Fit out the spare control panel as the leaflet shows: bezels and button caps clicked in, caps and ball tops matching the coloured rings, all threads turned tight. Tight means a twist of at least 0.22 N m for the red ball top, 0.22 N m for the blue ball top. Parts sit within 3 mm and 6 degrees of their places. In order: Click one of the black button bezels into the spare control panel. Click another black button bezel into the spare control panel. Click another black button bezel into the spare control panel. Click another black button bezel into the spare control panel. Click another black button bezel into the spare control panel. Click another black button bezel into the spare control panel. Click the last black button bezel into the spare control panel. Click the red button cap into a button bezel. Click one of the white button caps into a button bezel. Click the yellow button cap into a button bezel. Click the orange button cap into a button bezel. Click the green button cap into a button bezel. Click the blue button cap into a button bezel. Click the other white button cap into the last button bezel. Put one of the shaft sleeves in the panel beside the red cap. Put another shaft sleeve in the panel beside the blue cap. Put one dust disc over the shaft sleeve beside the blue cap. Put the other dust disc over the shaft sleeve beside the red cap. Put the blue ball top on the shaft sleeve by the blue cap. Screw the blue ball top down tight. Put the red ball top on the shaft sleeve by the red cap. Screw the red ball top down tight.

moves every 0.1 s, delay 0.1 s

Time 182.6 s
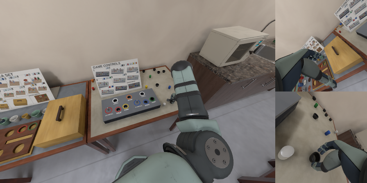C549 R578672372501600500518499598034t513516604i520563605m505563605r492534556e548563334 L380580274500600500550500413080t513510603i518411604m503411605r489410602e386543189 E470549

R500501499t500503500i500495500m500495500
Rt500498500i499500500m500495500
Rt500506499i499497499m500497499r500500499
Rt501515497i499494499m500495498r500500497
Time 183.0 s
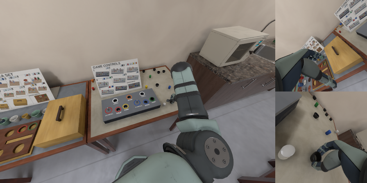C549 R578673372501600501518499598032t513515604i520560605m505559606r492534556e548563334 L380580274500600500550501413080t513510603i518411604m503411605r489410602e386543190 E470549

Rt501519496i499492498m500494497
Rt501517496
Rt501517496i499490498m499492497r500500498
R500498499r500500498
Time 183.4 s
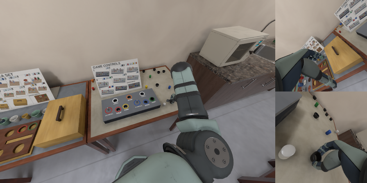C549 R578673372501600500518499598028t513518604i520560605m505559605r492534553e548563334 L380580274500600500550500413080t513510603i518411604m503411605r489410602e386543190 E470549

R496489499t502518496r500500498
R490479498
R475471496t502519495r500500498
R461469494i499489497m500491497r500500498
